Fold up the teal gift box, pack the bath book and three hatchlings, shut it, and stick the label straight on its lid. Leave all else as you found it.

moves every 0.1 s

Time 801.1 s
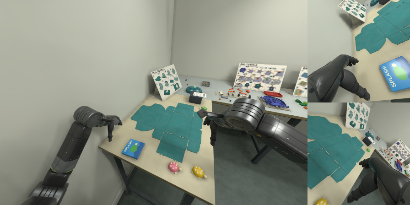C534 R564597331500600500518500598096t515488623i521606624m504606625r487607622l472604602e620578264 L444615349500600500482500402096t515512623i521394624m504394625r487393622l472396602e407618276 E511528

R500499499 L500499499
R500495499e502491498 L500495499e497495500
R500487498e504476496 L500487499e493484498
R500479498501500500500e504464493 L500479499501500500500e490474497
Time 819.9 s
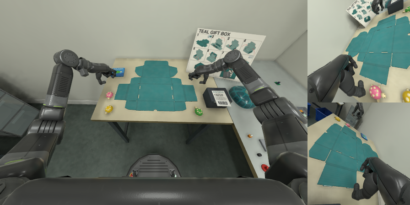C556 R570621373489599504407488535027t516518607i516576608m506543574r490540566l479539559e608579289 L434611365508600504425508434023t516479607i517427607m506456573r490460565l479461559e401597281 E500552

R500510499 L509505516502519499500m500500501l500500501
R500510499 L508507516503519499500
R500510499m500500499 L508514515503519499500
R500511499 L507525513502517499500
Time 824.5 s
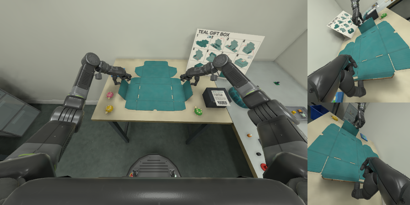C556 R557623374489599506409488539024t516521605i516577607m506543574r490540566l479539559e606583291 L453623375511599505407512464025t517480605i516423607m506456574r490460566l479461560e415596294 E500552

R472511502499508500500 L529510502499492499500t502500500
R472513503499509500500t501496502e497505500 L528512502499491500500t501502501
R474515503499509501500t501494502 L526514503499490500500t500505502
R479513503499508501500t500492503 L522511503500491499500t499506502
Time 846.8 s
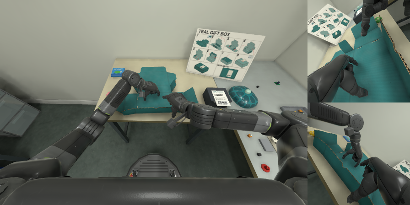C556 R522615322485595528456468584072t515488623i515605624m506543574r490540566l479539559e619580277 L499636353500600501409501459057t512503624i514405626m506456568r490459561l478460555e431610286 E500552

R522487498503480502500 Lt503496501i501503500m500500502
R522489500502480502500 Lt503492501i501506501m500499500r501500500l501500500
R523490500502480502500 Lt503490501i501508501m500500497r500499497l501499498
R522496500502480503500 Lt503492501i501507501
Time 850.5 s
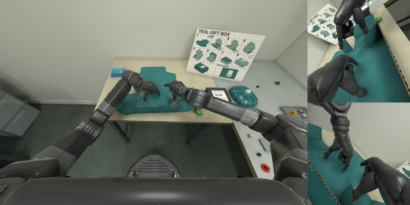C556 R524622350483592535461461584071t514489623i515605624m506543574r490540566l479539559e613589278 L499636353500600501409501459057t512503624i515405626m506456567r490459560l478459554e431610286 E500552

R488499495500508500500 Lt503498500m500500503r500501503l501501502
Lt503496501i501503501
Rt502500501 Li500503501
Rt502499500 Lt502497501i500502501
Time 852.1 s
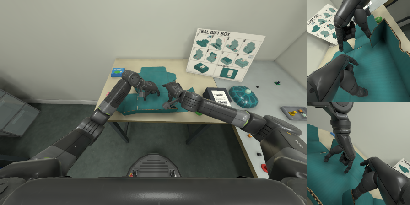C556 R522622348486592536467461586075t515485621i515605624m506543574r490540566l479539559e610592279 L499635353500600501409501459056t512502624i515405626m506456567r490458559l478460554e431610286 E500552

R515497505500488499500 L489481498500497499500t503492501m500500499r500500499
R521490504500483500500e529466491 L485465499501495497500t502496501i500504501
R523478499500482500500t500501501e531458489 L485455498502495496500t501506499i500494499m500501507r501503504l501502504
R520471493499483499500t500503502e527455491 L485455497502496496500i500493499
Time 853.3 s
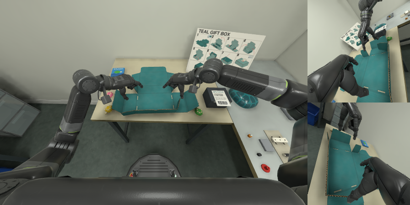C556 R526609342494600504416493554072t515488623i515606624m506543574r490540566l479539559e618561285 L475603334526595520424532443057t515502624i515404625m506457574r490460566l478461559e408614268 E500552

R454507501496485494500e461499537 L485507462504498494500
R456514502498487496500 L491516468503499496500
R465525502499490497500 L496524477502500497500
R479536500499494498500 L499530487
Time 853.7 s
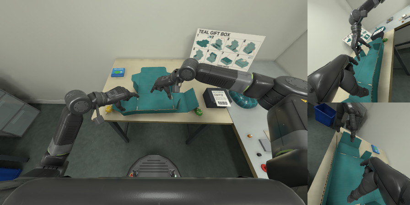C556 R510618342500600500408500539072t515488623i515606624m506543574r490540566l479539559e604563298 L472611322531592524427539444057t515502624i515404625m506457574r490460566l478461560e403619248 E500552

R491542500 L501532494
R499533499 L501524499
R501517499 L501512500
hold
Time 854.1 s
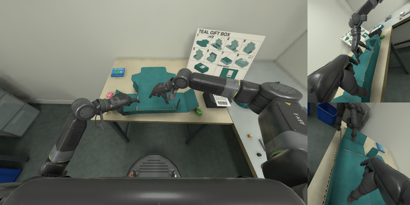C556 R509629342500600500408500538072t515488623i515606624m506543574r490540566l479539559e600570299 L472619322531592524427539444057t515502624i515404625m506457574r490460566l478461560e403620240 E500552

hold
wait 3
R502498500 L501498500
hold
R501498499 L501499500
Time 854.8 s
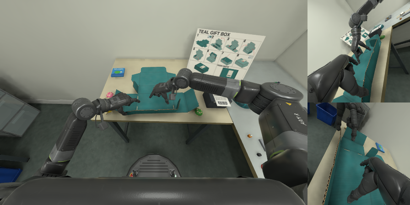C556 R509628342500600500408500539072t515488623i515606624m506543574r490540566l479539559e601570299 L472619322531592524427539444057t515502624i515404625m506457574r490460566l478461560e404620240 E500552

hold
hold
hold
Rm500500502
Ri502500500m499501514r500499505l500499502
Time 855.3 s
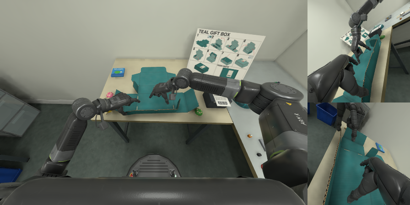C556 R509628342500600500408500538071t515488623i515605624m506543576r490540566l479539560e601570299 L472619322531592524427539444057t515502624i515404625m506457574r490460566l478461560e404620240 E500552

Ri504500500m498514535r499500526l502496514
Ri505501500m498545546r496530552l498511539
Rm499553533r496562547l494545545
Rm500541513r498562524l491566524
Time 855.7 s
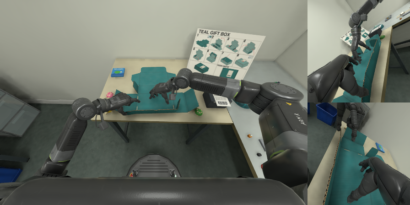C556 R509628342500600500408500538094t515488623i520603625m504591626r486584623l475567609e601570299 L472619322531592524427539444057t515502624i515404625m506457574r490460566l478461560e404620240 E500552

Rm500523501
Rr501513498l500519495
Rl500507496
R500505499 L500500500
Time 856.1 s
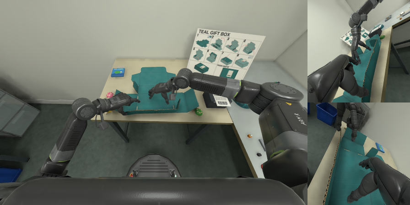C556 R509628342500600500408500538096t515488623i521604625m504606625r487606622l472602604e601570299 L472619322531592524427539444057t515502624i515404625m506457574r490460566l478461560e404620240 E500552

R498514499m500501500 L500501501
R498519499 L500502502
R499516499 L500502502
R500512499e498503501 L499502502
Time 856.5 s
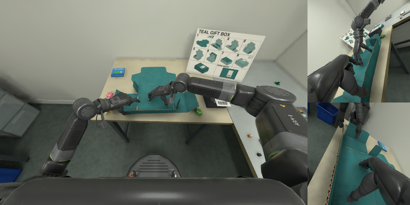C556 R509635342500600500408500539096t515488623i521604625m504606625r487607622l472602604e599573298 L472620323531592524427539444057t515503624i515404625m506457574r490460566l478461560e404620240 E500552

R500510499 L499502502
R500508499 L499502507
L500502514
L499502519500497500500
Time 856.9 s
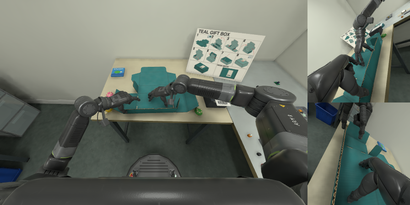C556 R508636343498600501408498539096t515488623i521604625m504606625r487607622l472602604e599573299 L472621327531592524427539444058t516503624i515404625m506457574r490460566l478461560e404620243 E500552

L498501521500494500500
Rm500502501 L498501522500491500500t499500500
L500500524500488500500e519508509
L503500524500487500500t498499500
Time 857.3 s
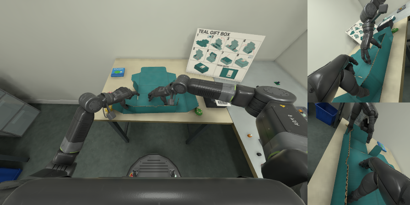C556 R508636343498600502408498539096t515488623i521604625m504605625r487607622l472602604e599573299 L471621336527592527436539434059t517504624i515404625m506457574r490460566l478461560e409622248 E500552

L507499524501486500500t497498501
L510499524501485500500
Rm499503501 L514500521500485500500
L519500517500484500500t499496500
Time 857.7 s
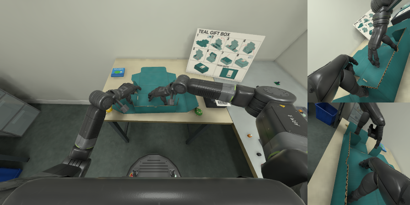C556 R508636343498600502408498539096t515488623i521604625m504605625r487607622l472602604e599573299 L475621345521592533451539422059t513505624i515404625m506457574r490460566l478461560e420626252 E500552

L523500512500483500500
R501507499 L524499505501482500500e536508502
Rm499504500 L524499499501481501500t501497501e529505499
Rt499500500 L512493497t502498501e506499506
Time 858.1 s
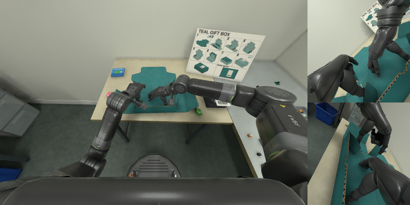C556 R508636342498600502408497538096t515488623i521604625m504606625r487607622l472602604e599573298 L484621347512592537472539412056t513501625i515404625m506457574r490460566l478461560e435629253 E500552

L496483499500501500500e482492514
L486475496500504500500t502500500e479492515
L489470488500498499500t502501500e493495512
L498474476500494500500e495497506
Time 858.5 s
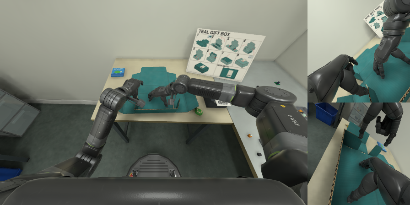C556 R508636342498600502408497539096t515488623i521604625m504605625r487607622l472602604e600573298 L481610343512592538473540412055t515501625i515404625m506457574r490460566l478461560e430627258 E500552

L505485467500495500500t501502499e495500497
Rm499504500 L506497465e498504484
L506507466
L504515476499500500500
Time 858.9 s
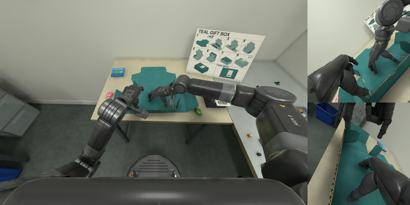C556 R508636343498600501408497539096t515488623i521604625m504606625r487607622l472602604e599573299 L483610330511592538475540412057t515502624i515404625m506457574r490460566l478461560e429628253 E500552

L502523490
L500522503
Rm500504501 L499514510
L498506514
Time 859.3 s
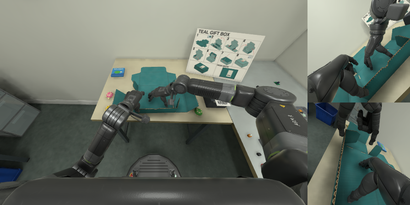C556 R508636343498600502408497539096t515488623i521604625m504606625r487607622l472602604e599573299 L484617331510592538475539411058t515503624i515404625m506457574r490460566l478461560e427629247 E500552

L499502515
L499501512t499500501
Rt500499500 Lt499499501
hold
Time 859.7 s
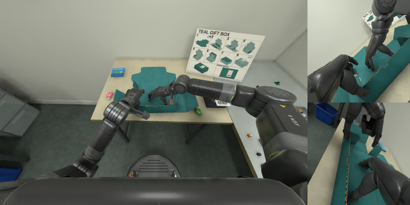C556 R508636343498600502408497539096t515488623i521604625m504606626r487607622l472602603e599573299 L483618334510592537475539411059t515504624i515404625m506457574r490460566l478461560e427629249 E500552

hold
Rm499505500 Lt499497500
Rt500505502i500497501m500499500r500497500l500496502 L499498500t499500500i500504500
R500505500t500511502i500491501m500491500r500491500l500492504 L498490495i500510494
R500502500t500513501i500489500m500488499r500488500l500489505 L495480492500501500500i500513488
R500500499t500512501r500488500l500488503 L488472499500503500500i501513484
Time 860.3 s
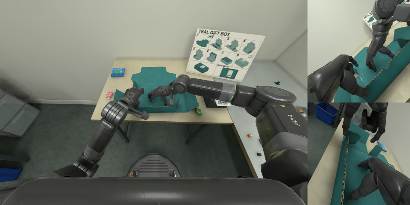C556 R508636342498600501408498538090t515494624i520596627m504602625r487597622l472593608e599573298 L483614332511592538475539412053t515504624i515416619m506457574r490460566l478461560e427628250 E500552

R501498499t500513500i501495498m500488500r500488500l500488501 L481471510499507500500i501510489
R500496499t500513500i500492499m500487500r500488500l500488500 L479479517499513501500t501495501i500500502
R500495500t500513500i500488500m500487501r500488500l500489500 L479490519499517501500t501482501i500505502m500500498r500500498l501500498
R499493500t500513500i500487500m500488500r500488500l500488500 L480497519499519501500t500496500i500501497m500500501r500500501l501500500
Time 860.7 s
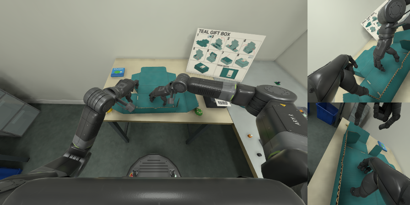C556 R509635342500600500408500538060t515510624i521585625m504585625r487582622l472577609e599572298 L475606337515593534460538416042t515497625i515423613m506457573r490460565l479461559e417622259 E500552

R499493499500500501500t500511500i500487500m500488500r500488500l500488500 L480498518499520500500t500498498i501500495m500500501r500500501
R497493498501500503500t500510500i500488500m500488500r500488500l500493500 L481498518499520500500t500498492i500498497l500500501
R496494498502500504500t500509500i500489500m500488500r500488500l500495500 L482498518499520500500t501489484i500502499
R495496498503500506500t500510500i500489500m500488500r500495500l500497500 L484500519499520501500t500489484
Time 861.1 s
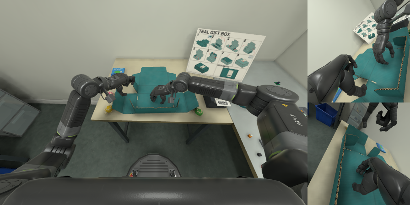C556 R507632342497600501408496538031t515523624i521569625m504569625r487566622l472565609e600572298 L468605345523593527438536430033t516489617i516425608m506457574r490460566l479461560e405614264 E500552

R495498499503500506500t500510500i500496500m500495500r500495500 L485500520500519501500t500491489
R494498499503500507500t500504500i500495500m500495500 L486502522501519501500t499497502i501506499m500500499r500500499l500500499
R493498498503500507500t500504500 L489504524502520501500t500490499i502513496m500500497r500500497l500500497
R494499498503500507500t501511496i500493498m500496498 L493507526504519502500t501498498i500501500m500499500r500500501l501500500
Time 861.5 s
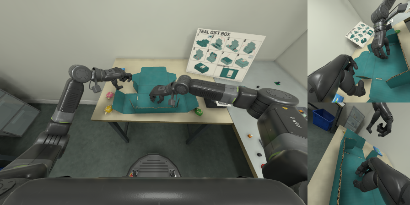C556 R505632342487599505409486538015t515531624i521562625m504561625r487561622l472563609e602575296 L462606354528594521420535451019t515479610i517433606m506457573r490460565l479461558e402606272 E500552

R494498498503500507500t500502500i500499500m500499500 L496509529506519502500t501494495i500502500m500500499r500500499l501500500
R494499498503500507500t501506498i500497499m500498499 L499512532507518503500t501503498i499492502m500500502r500500502l500500502
R494499498503500507500t501512496i500493498m500496499 L501514533508518503500t500503500r500500501
R494499498503500507500t500496501i500501501m500501501 L502515534508518503500i499495501
